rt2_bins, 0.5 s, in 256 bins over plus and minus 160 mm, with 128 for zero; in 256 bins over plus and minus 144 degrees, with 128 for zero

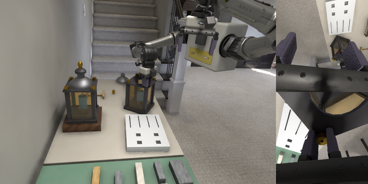R 476 30 204, 0 0 -100, -93 -37 0, 20. L 498 382 483, 0 0 -100, 77 -64 0, 94. Base. Camera 950 861 603, -41 -81 -43, -90 42 7

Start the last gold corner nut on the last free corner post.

0 128 128 129 128 128 148 161 128 128 128 128 128 128 0 128 128 128
